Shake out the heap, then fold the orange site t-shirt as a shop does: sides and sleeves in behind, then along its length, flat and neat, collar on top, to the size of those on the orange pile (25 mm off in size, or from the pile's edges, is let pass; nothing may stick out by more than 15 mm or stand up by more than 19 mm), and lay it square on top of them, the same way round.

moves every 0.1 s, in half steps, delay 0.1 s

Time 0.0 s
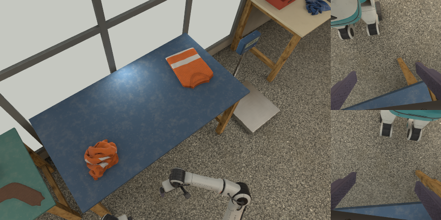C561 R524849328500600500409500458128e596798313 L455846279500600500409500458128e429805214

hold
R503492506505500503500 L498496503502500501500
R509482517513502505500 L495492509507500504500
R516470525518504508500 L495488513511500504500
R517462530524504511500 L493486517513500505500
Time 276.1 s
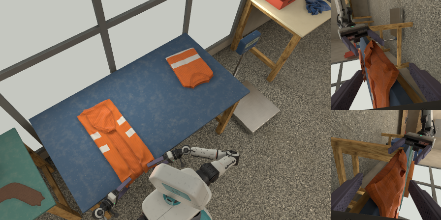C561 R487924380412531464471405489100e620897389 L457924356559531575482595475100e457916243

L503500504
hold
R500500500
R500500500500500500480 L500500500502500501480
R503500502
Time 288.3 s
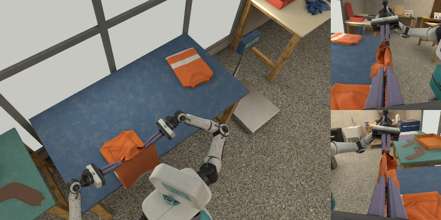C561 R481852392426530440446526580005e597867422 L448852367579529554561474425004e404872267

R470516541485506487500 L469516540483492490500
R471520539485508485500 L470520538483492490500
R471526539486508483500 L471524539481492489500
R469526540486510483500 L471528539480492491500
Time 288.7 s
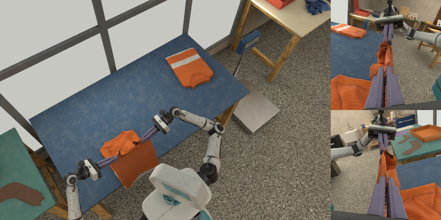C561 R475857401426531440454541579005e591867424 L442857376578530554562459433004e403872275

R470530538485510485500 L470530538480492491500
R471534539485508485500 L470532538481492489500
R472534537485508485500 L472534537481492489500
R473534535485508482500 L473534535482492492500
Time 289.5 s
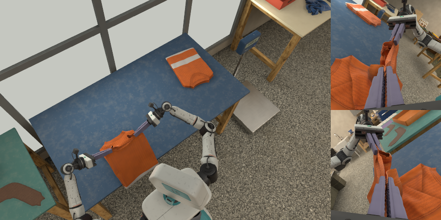C561 R463872417427536442477567571005e578869426 L430872392576535554561433457004e405872289

R476542530485512482500 L476542530480488491500
R476544530486514483500 L479544529478486490500
R479544529486514483500 L480544528478486490500
R480544528485512482500 L478544527480488491500
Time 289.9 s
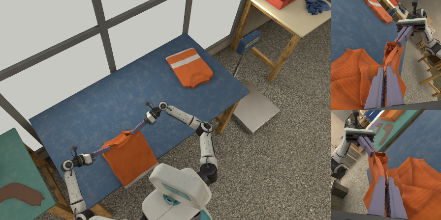C561 R458881423426539444492577564005e572870426 L425881398574538555559423474004e406872295

R481544526486512483500 L479544525480488491500
R483544522486512483500 L482542524481488494500
R484540521486514483500 L483540522481488494500
R484540521488514484500 L484540521482486492500
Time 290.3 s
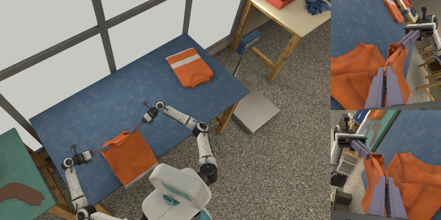C561 R454891428427542447508583555005e567870425 L421891404572542555555417491004e408872301

R487540520490512485500 L486540517483486493500
R487538518491512488500 L488540516485488494500
R488538516491514488500 L488538516485488494500
R489538515491512488500 L488538516487486495500
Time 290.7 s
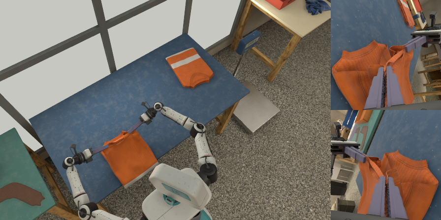C561 R451900432426545450521586547005e564872425 L418899408569545557551414506004e409873304

R489534515491512488500 L489534515487488495500
R491532511491512488500 L489532512487488495500
R492530509492512489500 L490528510487488495500
R492526509493510492500 L493528508489490496500
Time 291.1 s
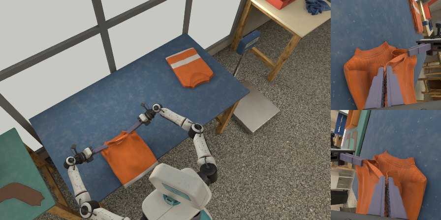C561 R449907435426548453532586539005e561873424 L416907410566548558546413519004e411874307

R493522508494508494500 L496524507493492496500
R496522507494506494500 L494522506493494496500
R496520507496506495500 L494518506493494496500
R495516504496506495500 L496516507495494497500
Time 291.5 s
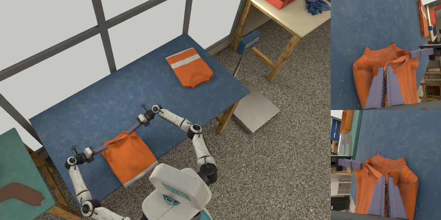C561 R448912437426549455537587533005e559874423 L415911412564549559542413526004e412875309

R497514505496506495500 L497516505497494498500
R497514505496506495500 L495514504497494498500
R498512503497506496500 L496512503495494497500
R497510501497504498500 L499510502495496497500
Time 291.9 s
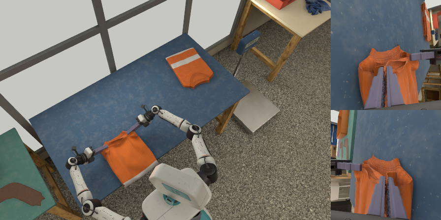C561 R447915437425550457541586529005e558875423 L414915413563550560539413531004e412876309

R499506502 L499506502
hold
hold
hold
hold
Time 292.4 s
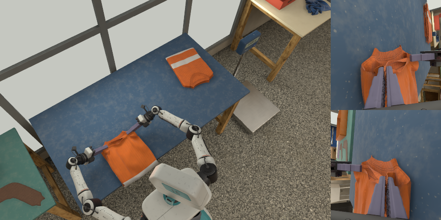C561 R447915438425550456542587528005e558875423 L414915413563550560539414532004e413876310

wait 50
R500502504 L495502502
R500504509 L492502502
R499502511502502501500 L489502503501498498500
R499500511502502501511 L490502501500498500511
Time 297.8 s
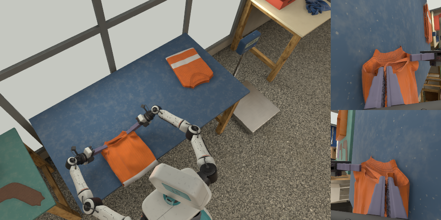C561 R447916439425550457541587528005e557875423 L412916413563550560538413532004e413875311

R501500507 L493500501500500500500
R501498503500500500519 L497498501500500500519
R502496501 L499496502
R502494501 L498494499
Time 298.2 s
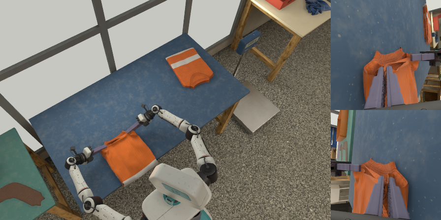C561 R447915440425550457541587528024e557875423 L412915414562549560538413532021e414874312

hold
hold
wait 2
R503496502 L497498498
R509494505 L492494493
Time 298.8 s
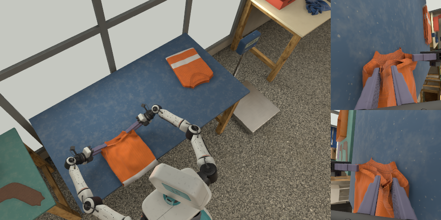C561 R447915440425550457541587528024e557874423 L412915413562550560538413532023e413874312

R512492507 L490490490
R514490508 L489490487
R517488510 L487488486
R519488511 L485488485
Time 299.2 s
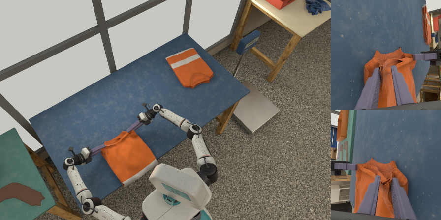C561 R450913442425550457541587528024e560873424 L409913411562550560538413532023e412873310

R520486509 L484486484
R523486508 L486486481
R525486509 L488486480
R524486507 L487488479
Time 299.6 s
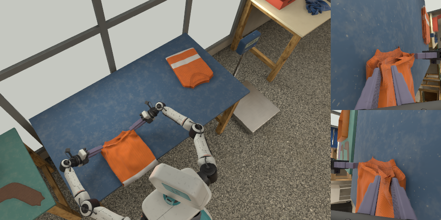C561 R455910444425550458542586528024e564872425 L406910407562550560538413532023e410872307

R524486507 L487488479
R524486507 L488486477
R522488506 L489488478
R520490505 L489488482
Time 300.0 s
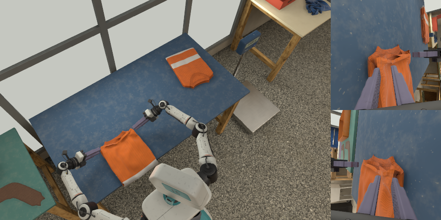C561 R460907445425550457541587528024e569871425 L403907402562550561538413532023e408871302

R516492504 L492490486
R512492502 L494492490
R508496502 L497498494
hold
